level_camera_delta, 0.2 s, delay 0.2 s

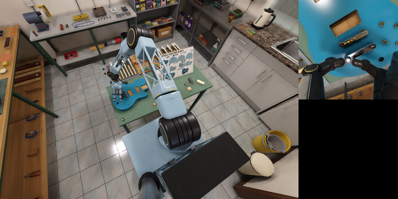R -305 1042 687, 1 100 -4, -7 -4 -100, 18, tips 0 -22 158, 30 125 157, 0 20 160, -30 124 157. Camera 1117, 0 87 49, 100 0 0

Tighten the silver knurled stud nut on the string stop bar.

R500500499500485500491t500503499i500500500m500495499
